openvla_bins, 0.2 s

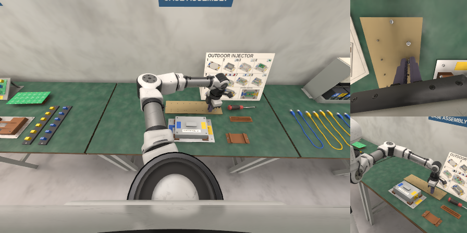R 228 -47 769, 0 57 82, 21 80 -56, 8. Base. Head 0 55. Camera 627, 0 -57 -82

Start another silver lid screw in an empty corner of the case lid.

126 123 113 128 120 117 12 128 128 128 128 128
